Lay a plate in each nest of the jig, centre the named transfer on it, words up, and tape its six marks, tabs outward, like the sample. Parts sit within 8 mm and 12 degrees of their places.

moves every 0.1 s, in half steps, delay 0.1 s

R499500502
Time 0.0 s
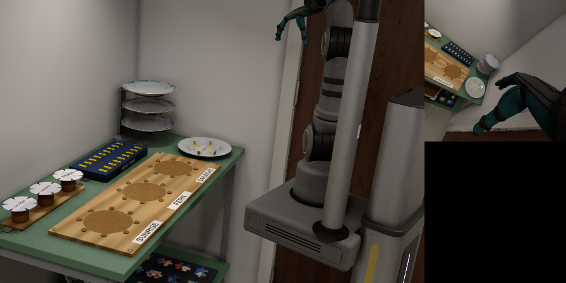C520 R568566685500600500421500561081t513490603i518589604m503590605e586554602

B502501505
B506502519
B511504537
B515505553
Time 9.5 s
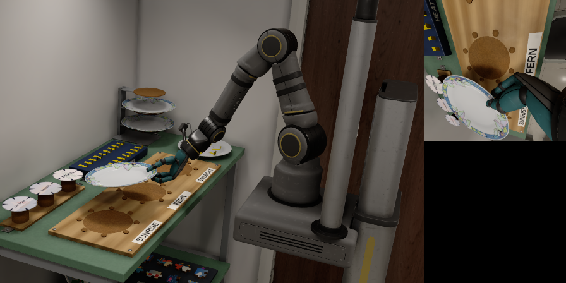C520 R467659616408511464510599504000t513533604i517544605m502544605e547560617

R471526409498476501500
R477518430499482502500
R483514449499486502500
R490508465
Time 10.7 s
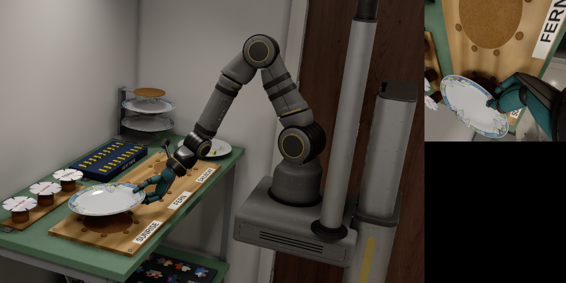C520 R461665596415511448509599505000t513533604i518544605m504544606e538565618

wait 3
R500508500500500500500
R501518498501500498500
R503534495505500494500
R504542493507500489500
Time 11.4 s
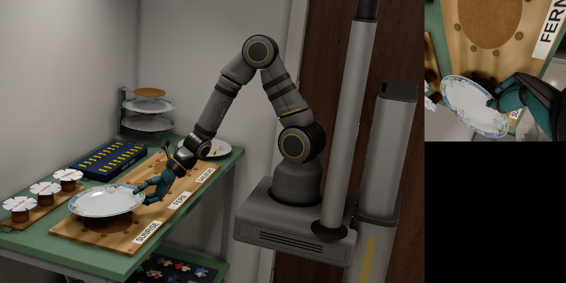C520 R461666596415512448510599506000t513533604i518544605m504544606e538565618

R504542493510498478500
R504534493516498468500
R503522495519498465500
R498514501520500469500
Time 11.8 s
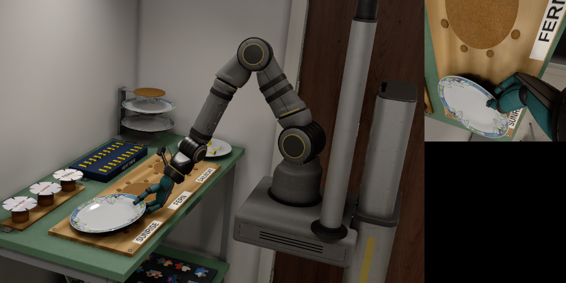C520 R462673594418525448522597512000t513533604i518544605m504544606e535567618

R495510504521502471500
R493508504522502468500
R494508502525502463500
R496506501525502463500
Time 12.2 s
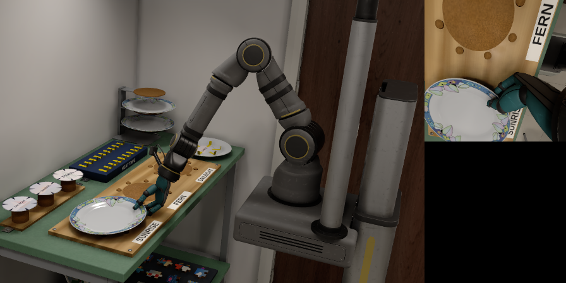C520 R462676594424543452537590522000t512534604i518544605m504544606e533566613

R497502503521502467500
R499502504516502476500
Rt503527486m501485491
R501500502
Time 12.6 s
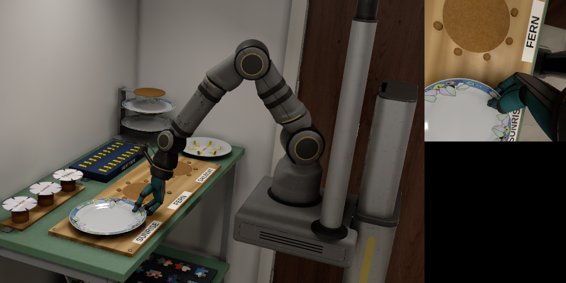C520 R462677594431559458550581531000t512535603i518545605m504545606e531567597

hold
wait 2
R499500502
R497500505
R496500507
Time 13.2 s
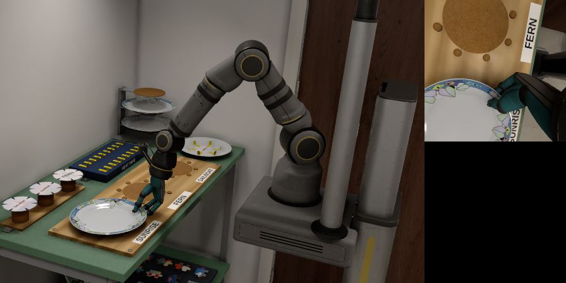C520 R462677594432561459552580531000t512535604i518545605m503544606e530567595

R495500510
hold
hold
hold
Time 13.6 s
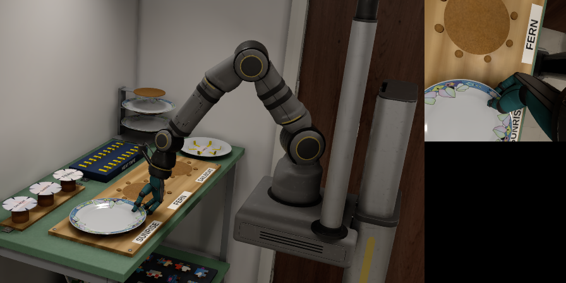C520 R461677595432561458552580531000t512535604i518545605m503544606e530567595

hold
R501498502501500498500t503521490i499486493m502488493
Rt501507498i500495498m501496498
R500496500t500499500i500501500m501500500
Ri501501500m502501500
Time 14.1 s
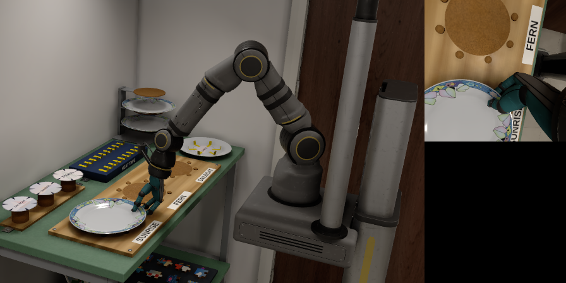C520 R461677596433561459552579532000t511535604i517545605m501545606e530567595

R501494502t500498500i500501500m500502500
R503494503t500498499i500502499m500502499
R511488509t500494500i500505499m500507499
R524482516t501488500i500512499m500513499
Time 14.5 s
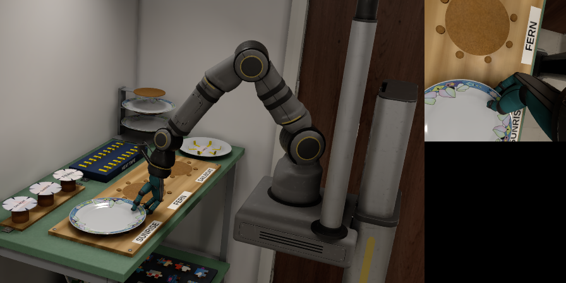C520 R461676595433562459553579532003t511532604i517548606m502548607e530567594

R533472521t501486501i500516499m501513498
R539458526t501490501i500515499m501515498
R537436533501502502500i500507500m501508499
R531418547499506504500i500499501m501501500
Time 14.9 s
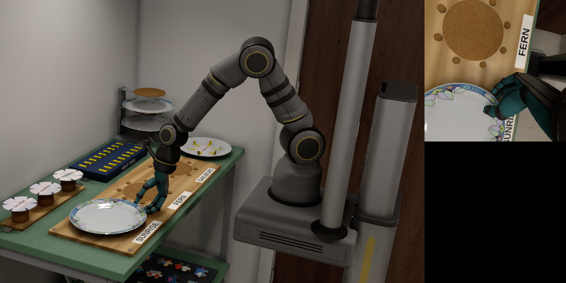C520 R465673598433562459553579532030t512520604i518563604m503561605e534564596

R528422581500516508500i500495501m500497501
R528440617500526513500m500496501
R529460646500534515500
R529472660499538519500
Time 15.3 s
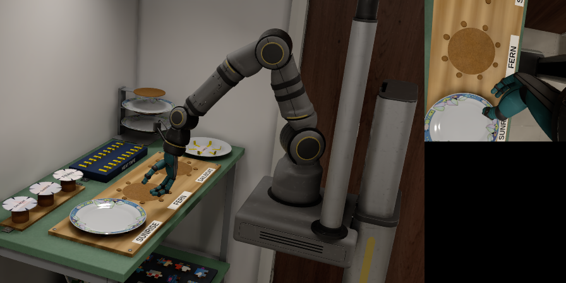C520 R470662608428559463552581529032t512518605i518562605m503562605e545558598

R531478666499538519500
R531480668502540520500
R532480670502540520500
R531480668502542520500
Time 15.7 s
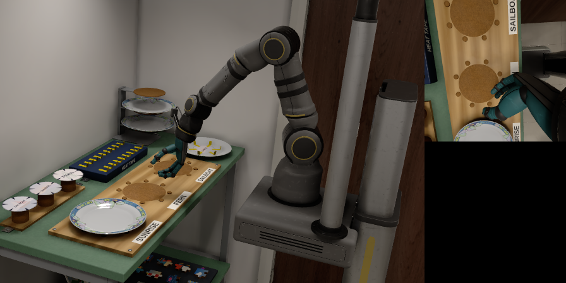C520 R473658632417552478548586519031t512518605i518561605m503561605e548557604

R530480671502542520500
R529482669502542520500
R529480669502542520500
R529480669500542521500
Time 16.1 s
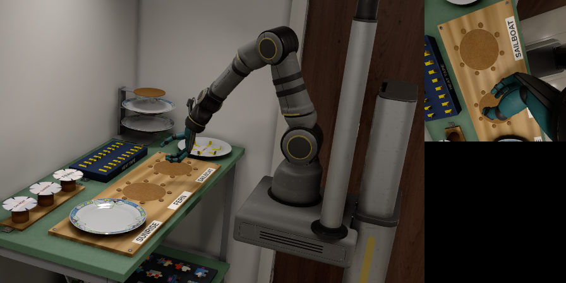C520 R477654658410543497542590509031t512518605i518561605m503561605e547559610

R529480669500542521500
R529480669500542521500
R529480667502542520500
R529480667502542520500
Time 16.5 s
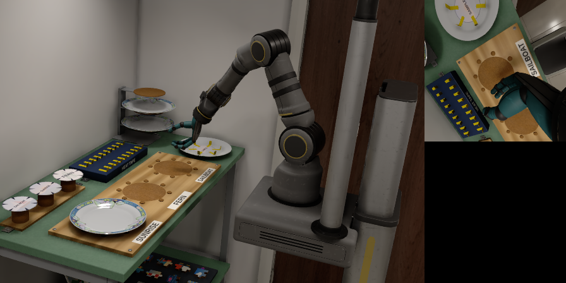C520 R481651684407533516533594501031t512518605i518561605m503561605e543563619

R529480667502540520500
R527482667502540520500
R522482667502538520500
R514486661501538518500
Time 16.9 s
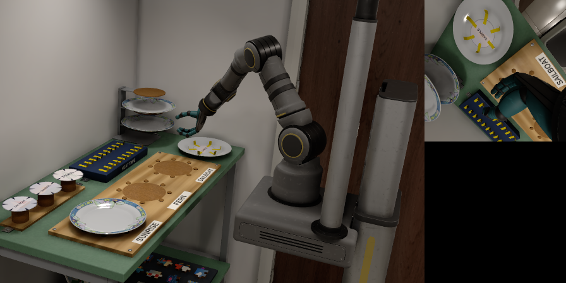C520 R485648710409523536523597495031t512518605i518561605m503561605e540569629

R494496642501530516500
R472506617502522512500
R459514581
R461514551
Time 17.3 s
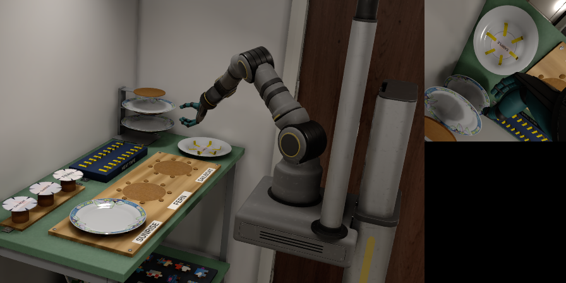C520 R485647733415516550514599492031t512518605i518561605m503561605e537580640

R472510525
R484506511500502500500
R493502504
hold
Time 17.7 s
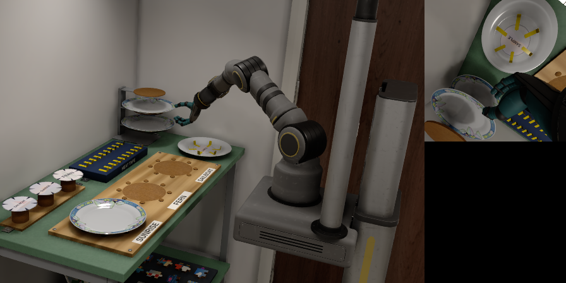C520 R480648739416514553512599492031t512518605i518561605m503561605e535587644

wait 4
R499500498
hold
hold
hold
R489500505t500503500i500498500m500497500
R479502513t500505500i500496500m500495500
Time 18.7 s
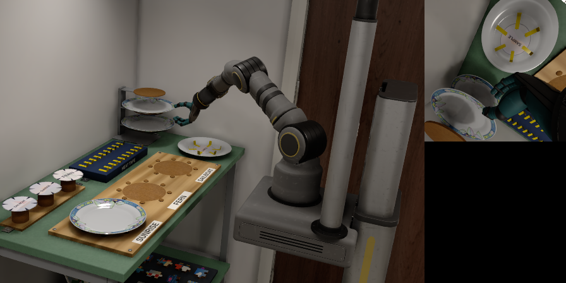C520 R480649739416514553512599492031t512518605i518561605m503561605e535587644

R461504524t500505500i500496500m500495500
R450508529t500505500i500496500m500495500
R449508532t500505500i500496500m500495500
R455508526t500505500i500496500m500495500
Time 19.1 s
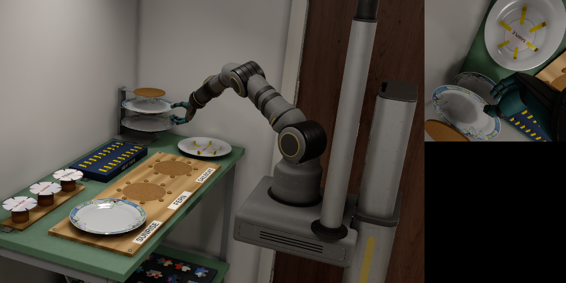C520 R476649742416514553512599492021t512523605i517557605m504556605e533592646

R470504517t500505500i500496500m500495500
Rt500505500i500495500m500495500
Rt500505500i500495500m500495500
Rt500505500i500495500m500495500
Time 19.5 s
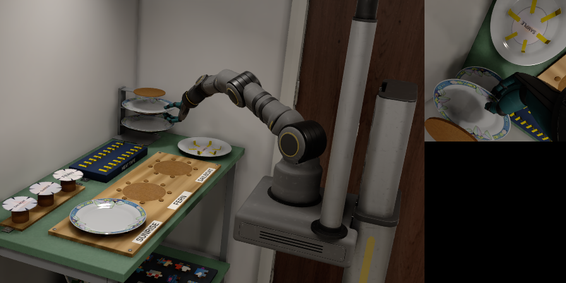C520 R470650745416515553512599492010t513528605i517552605m504550605e532600649

Rt500506500i500495500m500494500
Rt500506500i500495500m500499500
Rt500501499i500495500m500500499
Rt501508497i500496498m500495497
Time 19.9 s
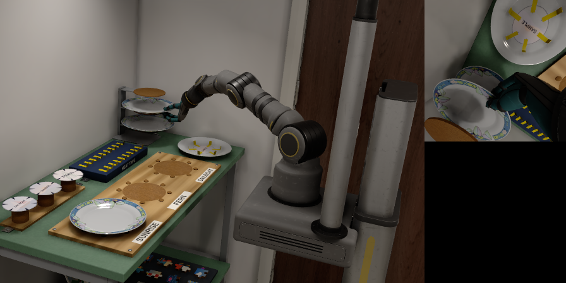C520 R470650745416514553512599492001t513533605i518546606m503546607e532600649

Rt502519492i499489495m501490496
R500490500501500502500t504530484i499482490m501487494
R501482498504500505500t504532482i499481489
R507468496507500508500i499481490m500487493
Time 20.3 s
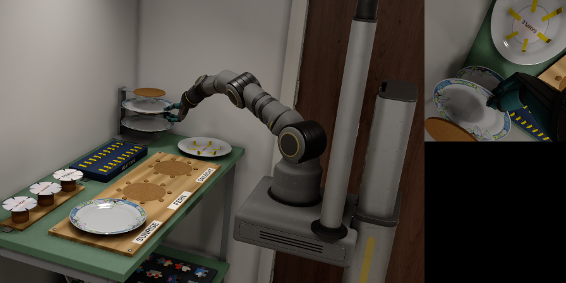C520 R470650745416514553512599492000t513534605i517545605m504545606e532600649

R516460491508500512500
R539464476
R563474458504500507500e523414464
R585484443
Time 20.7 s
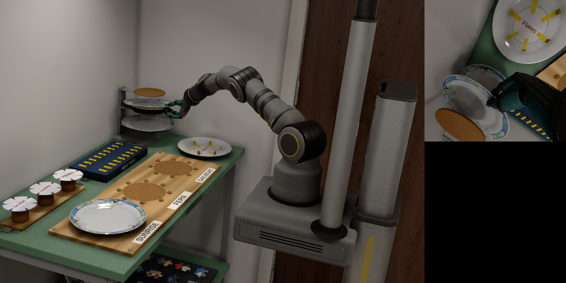C520 R472645744416509553508600495000t513534605i517545605m501545605e533594647

R598492431
R602496422501498502500
R599500410501494502500
R581508394500484500500
